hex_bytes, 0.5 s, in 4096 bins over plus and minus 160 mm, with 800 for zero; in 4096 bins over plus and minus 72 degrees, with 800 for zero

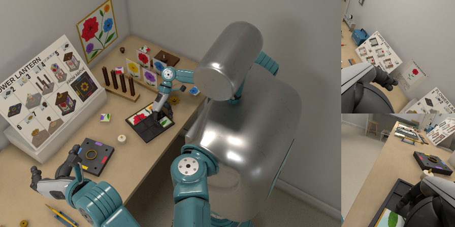R -48 1252 903, 24 93 -29, -78 0 -63, 38, tips 15 10 124, 15 83 125, 7 44 74. L -291 704 391, -23 33 92, 88 -34 34, 96, tips 15 12 123, 21 -106 124, 4 -106 125. Base. Camera 1279, -1 80 60, 100 2 0

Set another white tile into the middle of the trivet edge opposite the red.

8156B16B578B8389059418008008007FF81B800800800800800800800800800800000800800800800800800800800800800800800
